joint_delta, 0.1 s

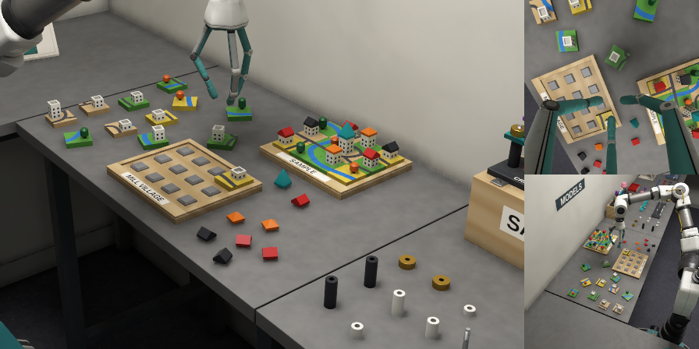R joints -28 136 26 95 -53 73 -106, 538 -293 157, 0 0 -100, 63 -78 0, 35, tips 0 -24 199, 20 12 199, -21 12 200. Torso joints 277. Base. Camera -401 -1537 833, 56 67 -48, 77 -63 1

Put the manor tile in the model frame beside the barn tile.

R424524563486481482544501t500500500i500500500m500500500 B500500500
